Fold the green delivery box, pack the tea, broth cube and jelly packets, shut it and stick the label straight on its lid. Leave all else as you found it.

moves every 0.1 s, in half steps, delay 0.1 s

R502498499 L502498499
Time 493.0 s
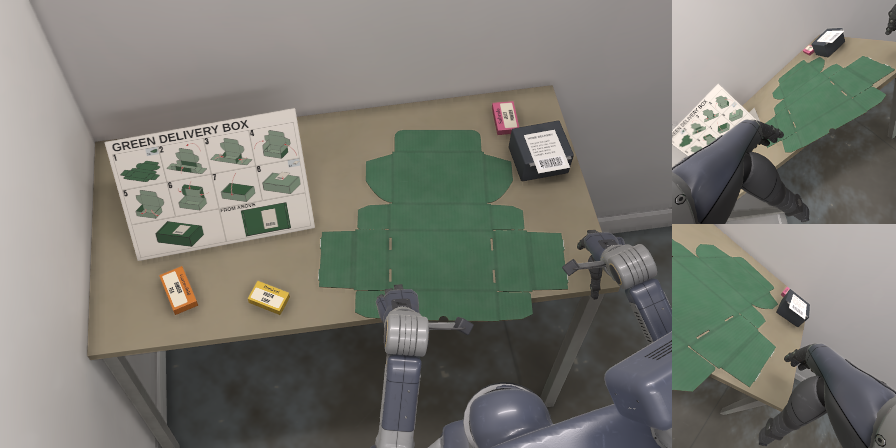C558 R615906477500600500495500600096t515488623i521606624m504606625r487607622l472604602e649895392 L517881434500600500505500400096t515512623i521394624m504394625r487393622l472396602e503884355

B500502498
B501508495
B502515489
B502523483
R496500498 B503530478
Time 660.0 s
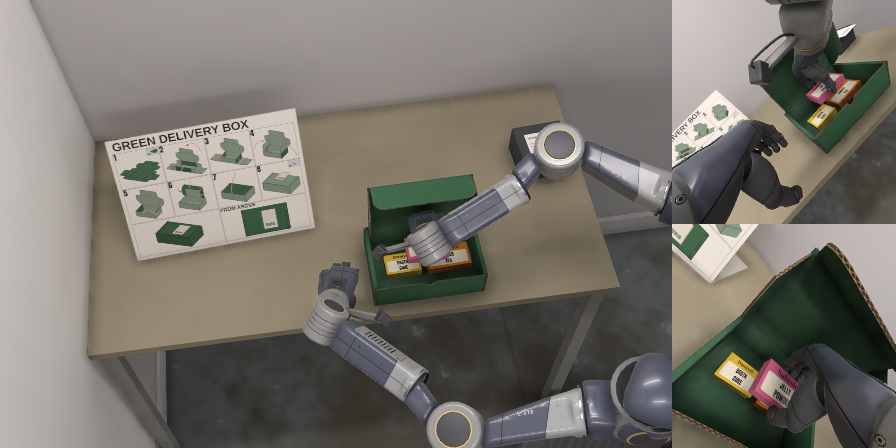C558 R530910496517598503487500599049t515514624i520578625m504578625r487578621l473573609e592836502 L489902461503599517485517403060t515491624i521416625m504416625r488415622l473413609e536857374

R504500499
hold
R504502502
R509524508
R514546515e500524503
R514550515e502522503
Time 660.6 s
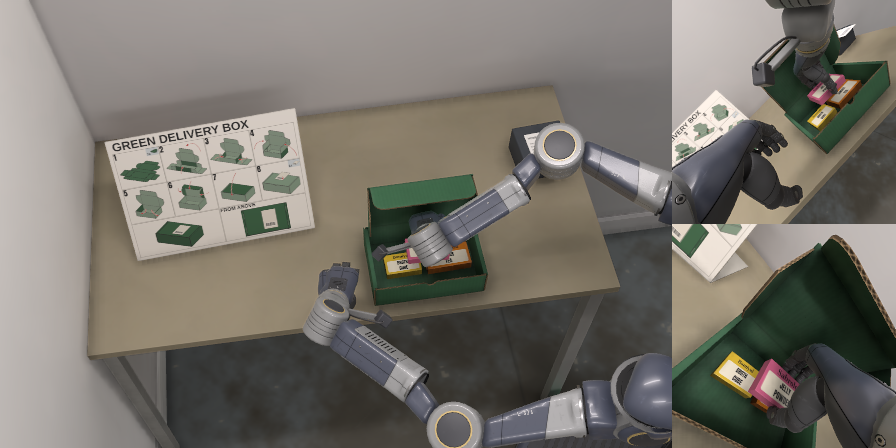C558 R531915497517598503487500599049t515514624i520578625m504578625r487578621l473573609e592839503 L489902461503598517485517403060t515491624i521416625m504416625r488415622l473413609e536857374

R509542511
R506534508
R504526505
R503512500
R502502499
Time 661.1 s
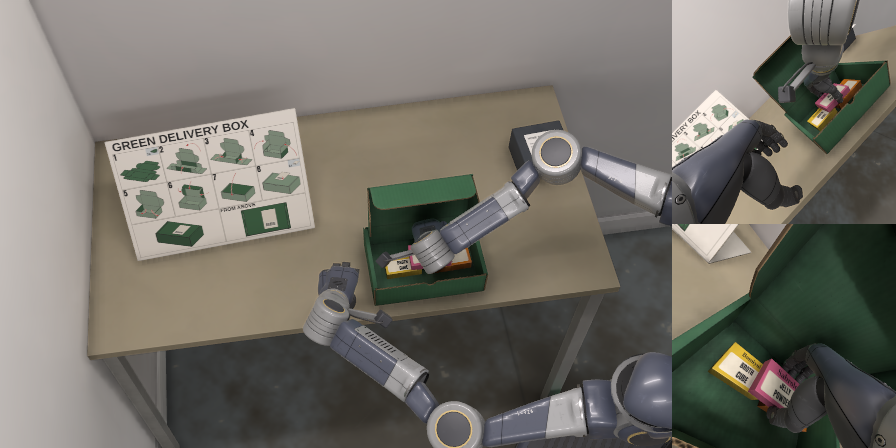C558 R533925499517598503487500599049t515514624i520578625m504578625r487578621l473573609e593844503 L489902461503599517485517403060t515491624i521416625m504416625r488415622l473413609e536857374

R503498500
hold
Rt500510499i500495499m501497499
Rt500503500i500498500m500499500r500499500
Rt500499500i500501500m500501500r500501500l500501500
Rt500498500i500502500m500502500r500503500l500503500
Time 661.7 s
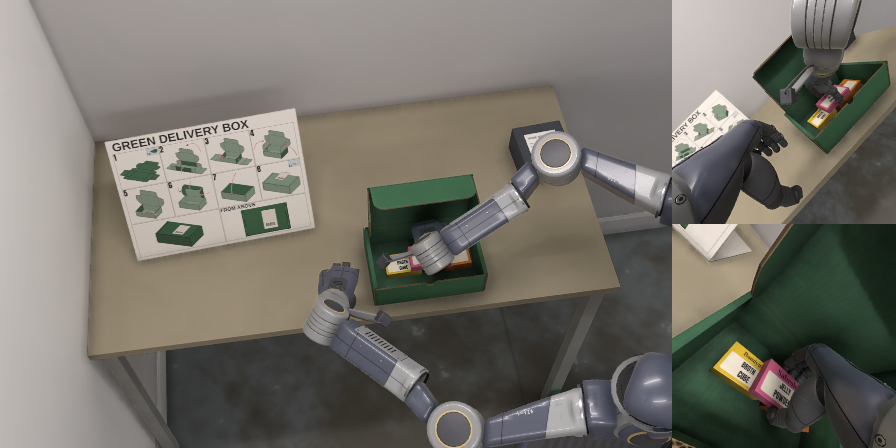C558 R533925499517598503487500599051t515512624i521578625m504578625r487578621l473573609e593844503 L489902461503599517485517403060t515491624i521416625m504416625r488415622l473413609e536857374

Rt500497500i500503500m500504500r500504500l500504500
Rt500496500i500504500m500504500r500505500l500505500
Rt500496500i500505500m500506500r500506500l500510500
Ri500504500m500504500
Rt500499500l500505500
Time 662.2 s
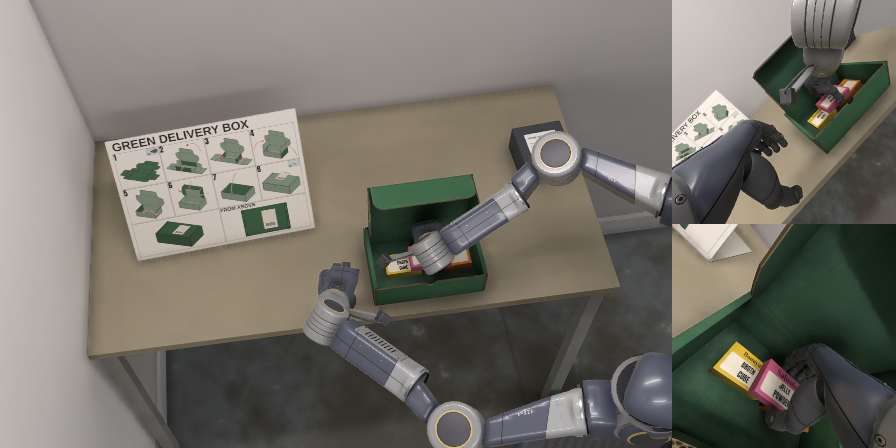C558 R533925499517598503487500599062t515507624i521584625m504585625r487586621l473585609e593844503 L489902461503599517485517403060t515491624i521416625m504416625r488415622l473413609e536857374

hold
Rl500501500
Rl500501500
R503496500l500501500
R502484499l500502500
R503468498
R505450486
R507434472e498462497 Le499500508
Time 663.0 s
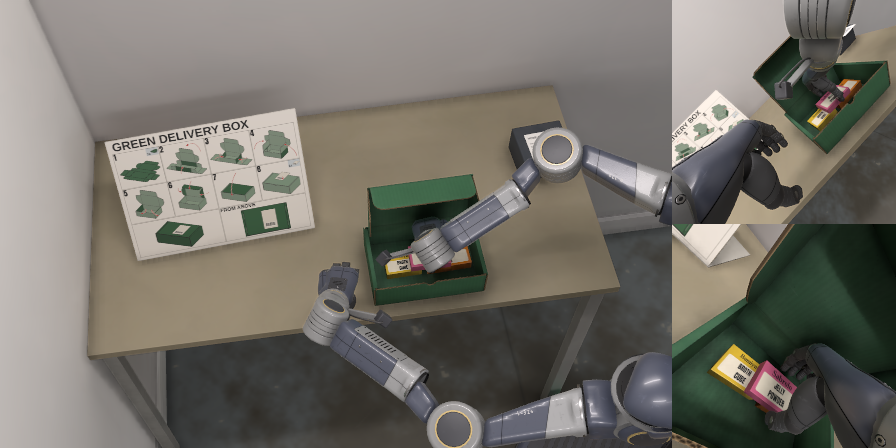C558 R533920499517598503487500599063t515507624i521585625m504586625r487586621l473589609e593842504 L489902461503599517485517403060t515491624i521416625m504416625r488415622l473413609e536857374

R509426450e495456486
R511430436e490466477
R509458456e494480482
hold
hold
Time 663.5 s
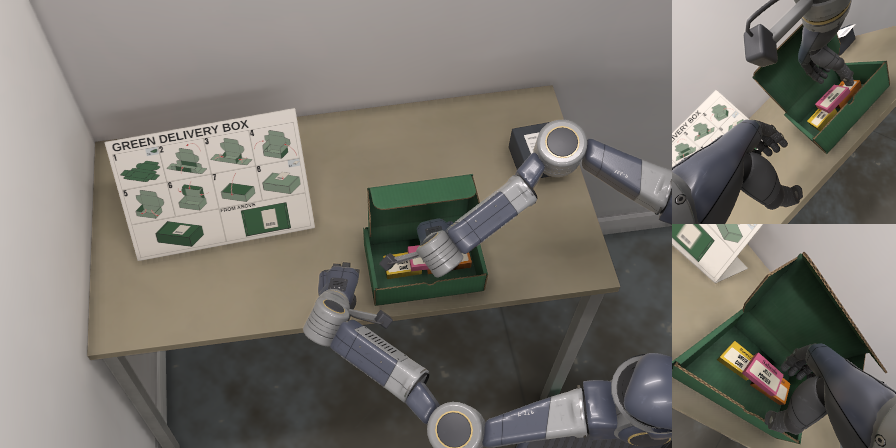C558 R534905487517599503487499599063t515507624i521585625m504586625r487586621l473589609e592832501 L489902460503598517485517403060t515491624i521416625m504416625r488415622l473413609e536857374

R502500503
R503492498500498503500t500505500i500495500m500496500r500496500l500495500 L507502500503502500500t500496500i500504500m500504500r500504500l500504500
R505458484501482514500m500495500r500495500 L531528491512514496500t500488500i500512500m500512500r500512500l500512500e508526491
R505422471504466525500t500505500i500495500m500495500r500495500l500495500 L556556485520526493500t500488500i500512500m500512500r500512500l500512500
R507404477504470525500t500505500i500496500m500495500r500495500l500496500 L567568482524532492500t500494500i500503500m500503500r500506500l500506500
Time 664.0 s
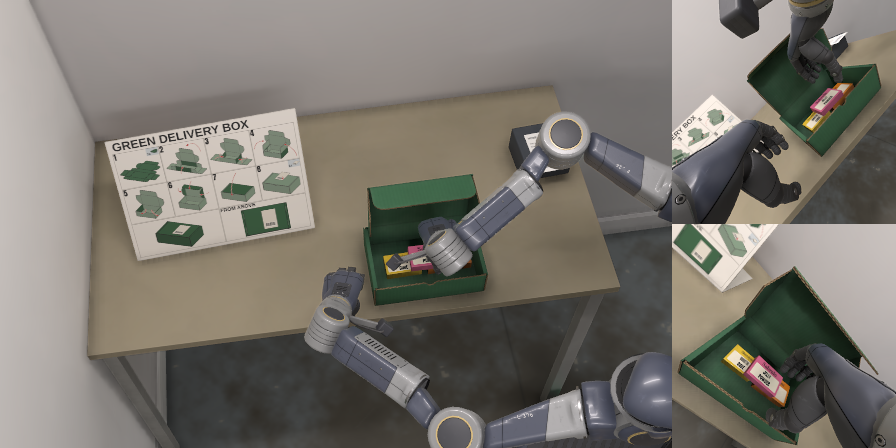C558 R534896484507600506474496596054t515512624i521580625m504581625r487582621l473583609e595825505 L495908459508597524476526406041t515482624i521426625m504426625r488425622l473424609e538863371

R507400490499484518500e528444524 L568568483526534491500t500490498i499505499m500502499r500504500l500504500
R506398508493500508500t500505500i500497500m500499500e528446517 L567570486524532492500t500499500i500503500m500503500
R505400526489514499500t501515498i500492499m500496499e524456512 L570564492522528493500t500499500i500501500m500501500
R501414550485518497500t500503500i500498500m500499500e527468519 L576546504514518495500t501483496i500509498m500505499
R494434568481516495500t500497500i500502500e529482528 L583528517506510498500t500499500i500501500m500502500
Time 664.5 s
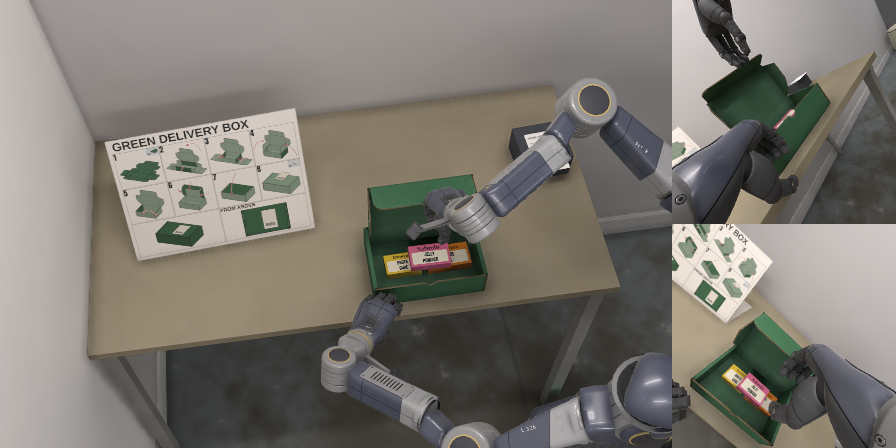C558 R534870488499600499476501597036t516524624i521573625m504576625r487578621l473580609e603812511 L514925457523589540456546423028t515473623i521431625m504429625r488429622l473427609e546879370

R490460589476512495500e528502537 L579514525t501491498i500506499m500503500
R483486603475510497500m500501500e526514538 L566508530t499509502i500496501m500499501
R481514607475508497500e518528534 L546504530
R481532597476508498500e508536527 L527502525
R489524559 L513500513
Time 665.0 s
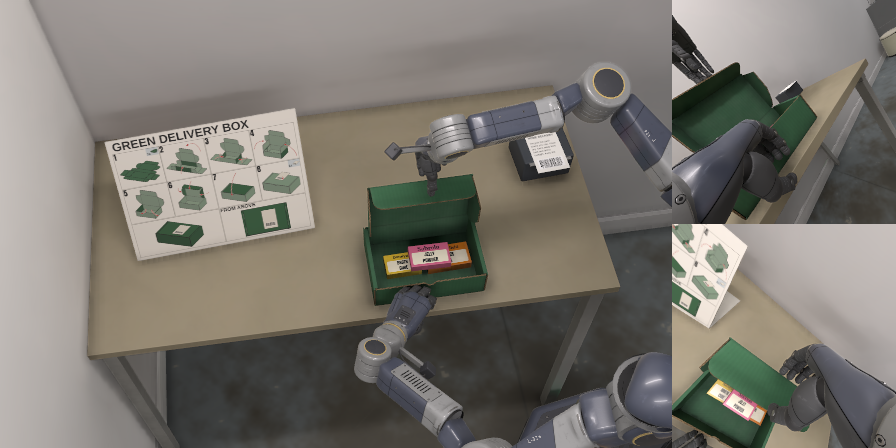C558 R530868514502597475486525596045t515517624i521577625m504577625r487578621l473580609e609816520 L530928465524589540455547424030t515476624i521430625m504430625r488429622l473428609e550885367

R498508517 L505498504
R503498498501500502500 Ll499499500
L503498498
R503502498
R503522490506500501500
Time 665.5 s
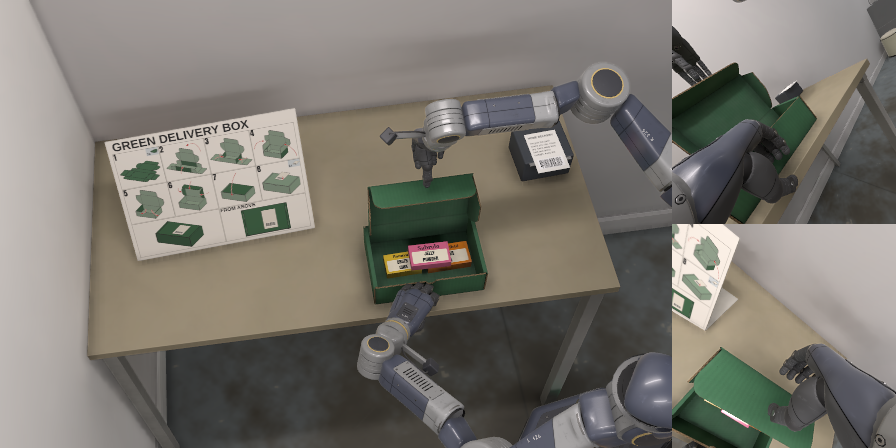C558 R529869516502597474486526596045t515517624i521577625m504577625r487578621l473580609e610817521 L530928465524588540455547424031t515476624i521430625m504430625r488429622l472427609e551885368

R505542481510500500500
R507546470516498501500
R506544465517496502500
R507548470503500500500
R506550475489504499500e493526500
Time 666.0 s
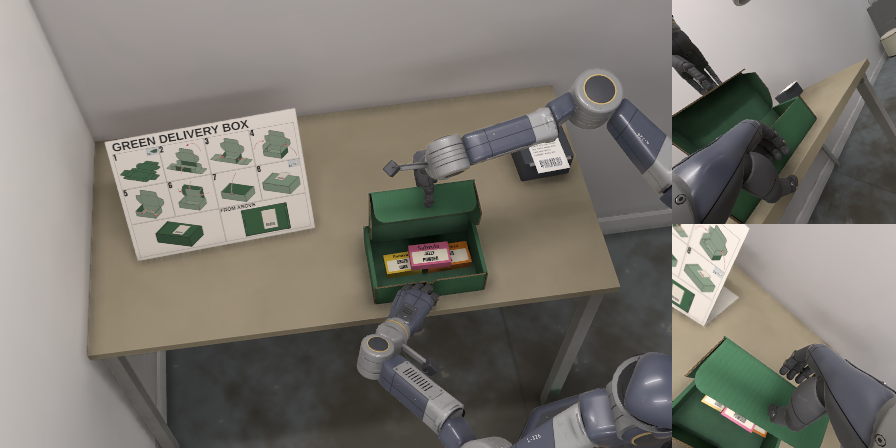C558 R530880509501599484484516598046t515516624i521577625m504577625r487578621l473580609e608820520 L530928465524588540455547424031t515476624i521430625m504430625r488429622l472427609e551885368

R507548472494502499500e488520494
R506540468507498502500t499500500
R505524476508498501500t499501501
hold
Ri501500500
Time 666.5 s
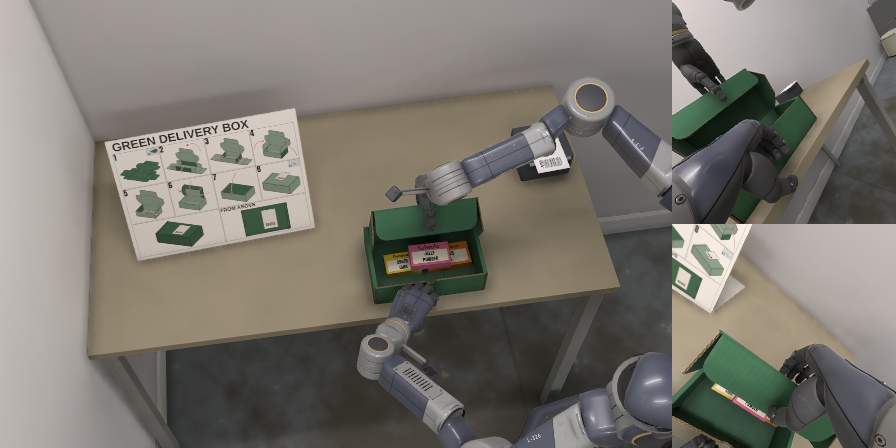C558 R531890503501599484485516598048t515514625i521577625m504577625r487578621l473580609e605825519 L530928465524588540455547424031t515476624i521430625m504430625r488429622l472427609e551885368

Rt500503500
Ri501500501
hold
hold
R506514475522496503500t500503499i499499499
R508530451546492505500
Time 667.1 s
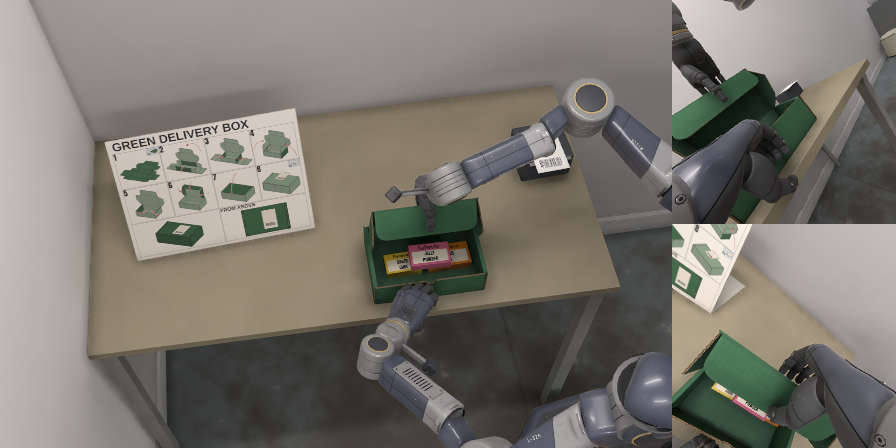C558 R531890503501599484485516598048t515515625i522578626m504578625r487578621l473580609e605825519 L530928465524588540455547424031t515476624i521430625m504430625r488429622l472427609e551885368

R506538442555490506500t500503499
R507542447553490507500t500503500e448516422
R508544454550490509500i500499500r500497500l500497500
R504540462544490509500t500506500i500496500m500498500r500495500l500495500
R502524476526492505500t499507499i501495500
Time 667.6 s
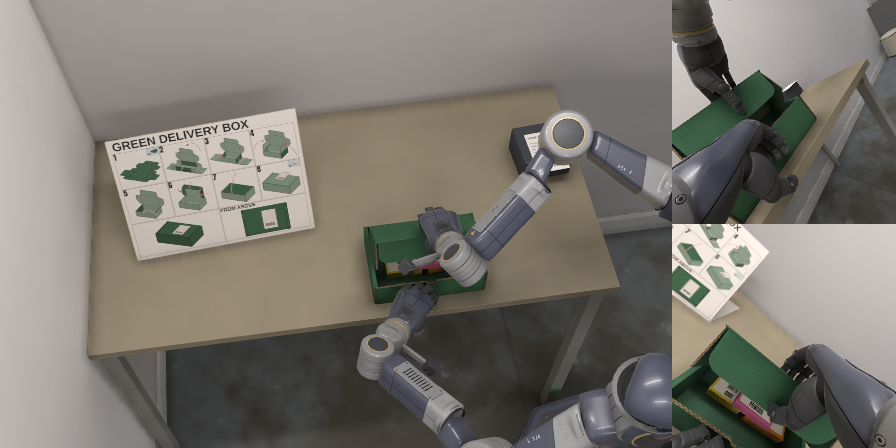C558 R532901491494594534477466591048t516516624i520580625m504579625r487577621l473579609e590830497 L530928465524588540455547424031t515476624i521430625m504430625r488429622l472427609e550885368

R501508492510496503500i501494500m501497499
Rr500499500
Ri500495500
Rt499504500i500496500
R502512493510500500500t500502500i500498500m500499500 L468498484
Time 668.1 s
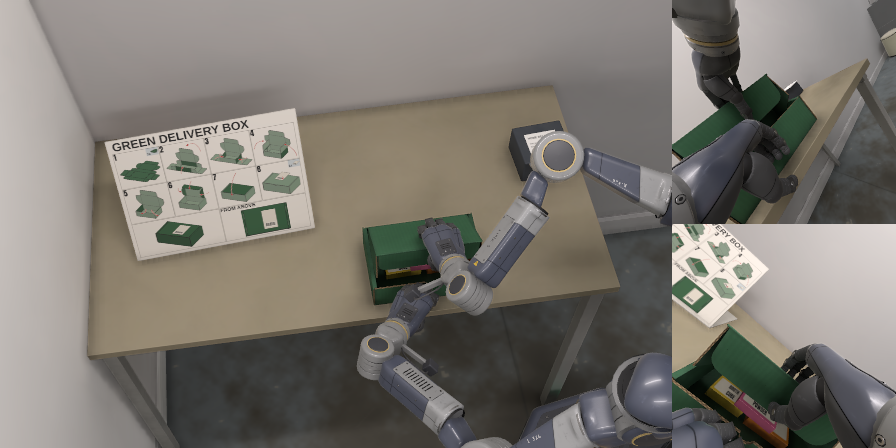C558 R532903490491591541476458587045t516519624i521579625m504578625r487575622l473576609e589831495 L530928465524588540455547424031t515476624i521430625m504430625r488429622l473428609e551885368

R503528485524500502500t500499500i501500500m500501500r500501500 L418496462500500500500
R504534482528500504500t500498500i500502500m500502500r500502500l500502500 L395484455496494501500e461448535
R504530482524500505500 L399468464490488503500e460438530
R505512481504498502500 L410442481482480506500e465438514
R507494480479498496500 L420416498473472511500e468434497
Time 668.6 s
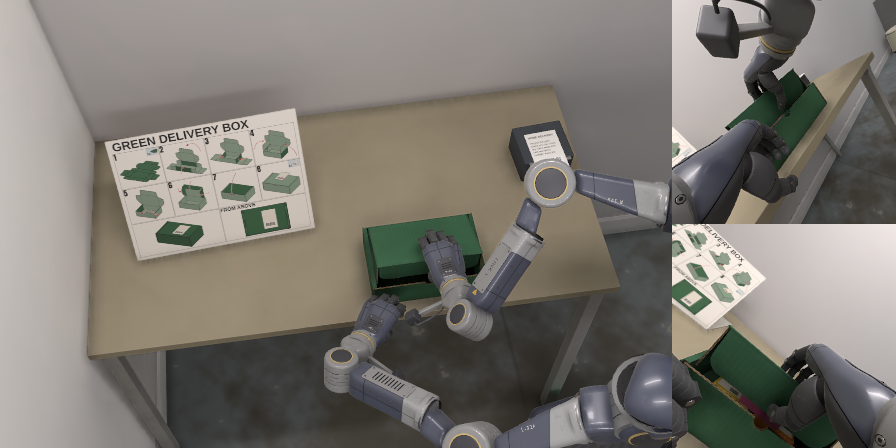C558 R532909486490581557477442578052t515515624i521583626m504581625r487577622l473577609e586839484 L507923456520591537459542419031t515476624i521430625m504430625r488429622l472427609e542872373

R507482477465500494500 L426400506468468514500e468424497
R508478474460500493500t499502500i501500500m500499500l500504500 L429398509468466514500e470416510
R504486472460502493500t500506500i500498500l500503500 L452430506479476509500e481436517
R504494472460504493500t499498500i500495500m500497500r500503500l500504500 L482472503492490503500e494474512
R503508478465506494500t500497500i500494500
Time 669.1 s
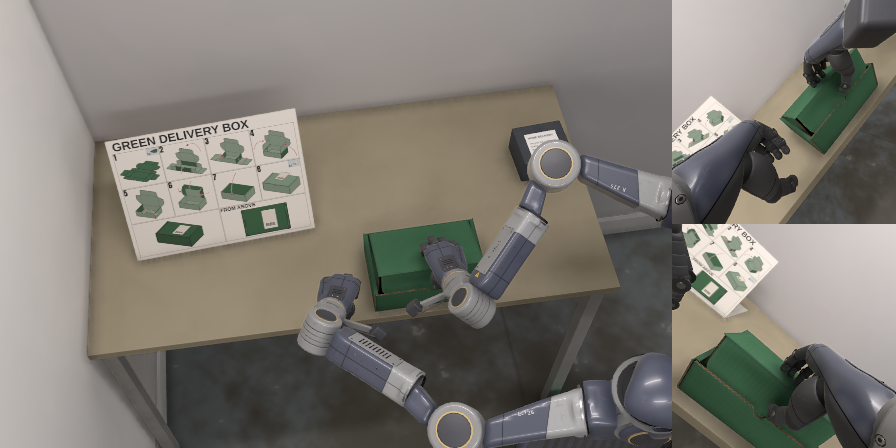C558 R533906479494595531475469592052t515517624i521584626m504583625r487577622l473580609e588834492 L489902457504598518478518404031t515476624i521430625m504430625r488429622l472427609e536856374

R503522485474506495500m500496500
R503528490482504496500i500497499m500496500
R502526496488502497500i500497499
R502524499489502499500m500497500e503512508
R503522500492502499500i500502500e502510506
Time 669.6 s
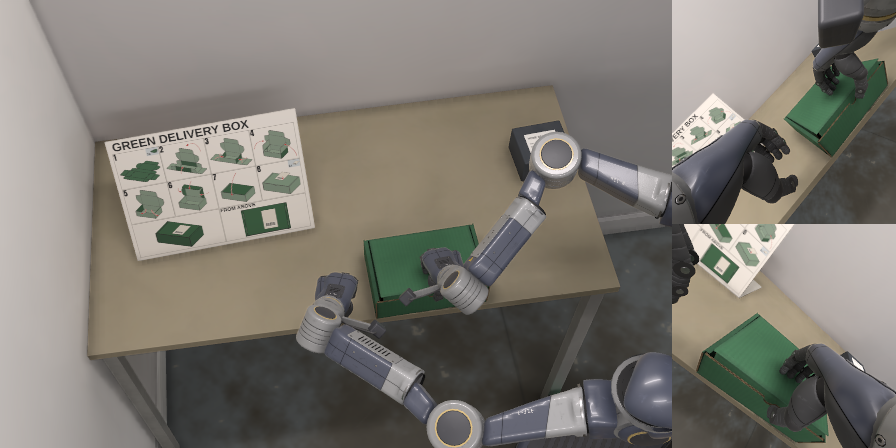C558 R533912474499600507478493597050t515514624i521577625m504580625r487580622l473582609e590837497 L488902457504598518479518404031t515476624i521430625m504430625r488429622l472427609e536856374

R503514500e500508503
R503500500498500501500e501500502 L503498500
R504466495501498502500e500482500
R506424491508498501500e498458491
R506430491508498501500m500502500
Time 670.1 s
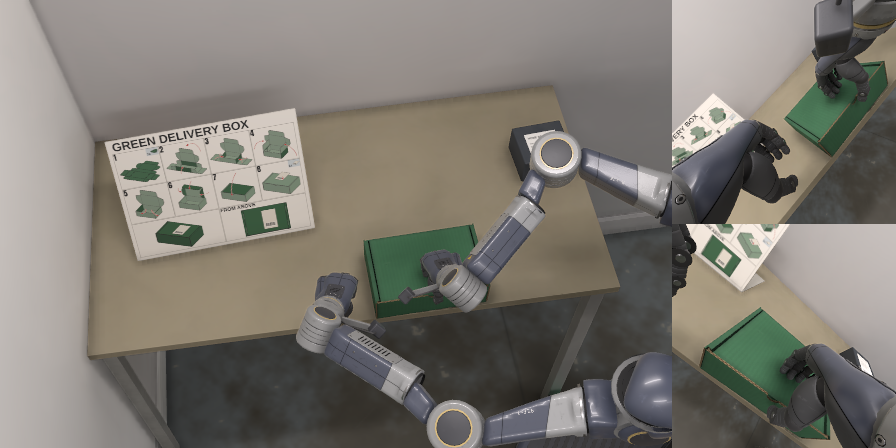C558 R533909473499600506478494597049t515514624i521579625m504578625r487580622l473582609e590833497 L488902457504598518479518404031t515476624i521430625m504430625r488429622l472427609e536856374

R505470496
hold
hold
hold
R503498500
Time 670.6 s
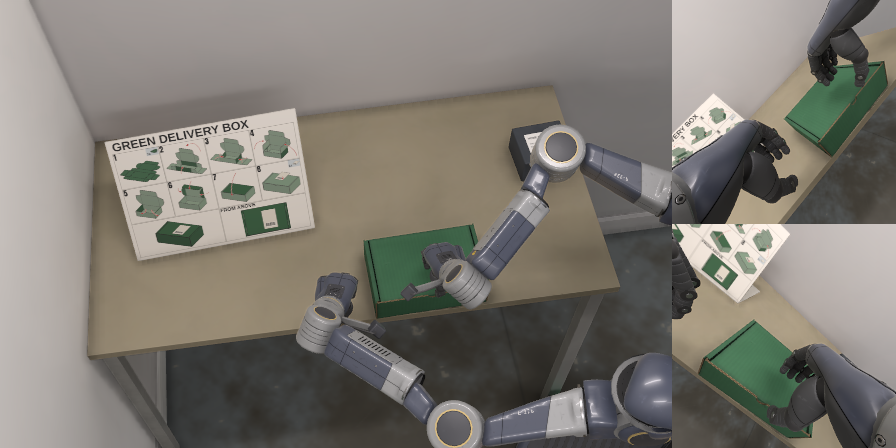C558 R534903472499600509478491597050t515514624i521579625m504580625r487580622l473582609e590831497 L488902457504598518479518404031t515476624i521430625m504430625r488429622l472427609e536856374

hold
R502496499 L506498501498500501500
hold
hold
hold
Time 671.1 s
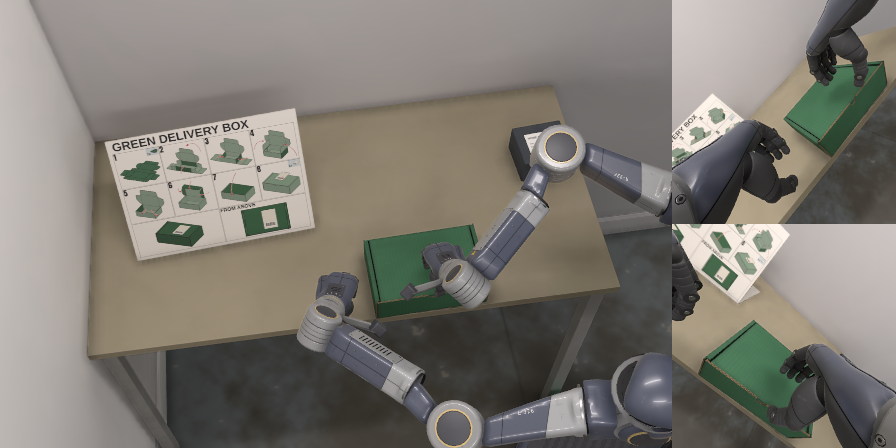C558 R533902472499600509478491597050t515514624i521579625m504580625r487580622l473582609e590831497 L488902457504598517479517404031t515476624i521430625m504430625r488429622l472427609e536856374

Re500514503
Re500534507
Re503550513
Re503552510 Le500496507
Re504540505
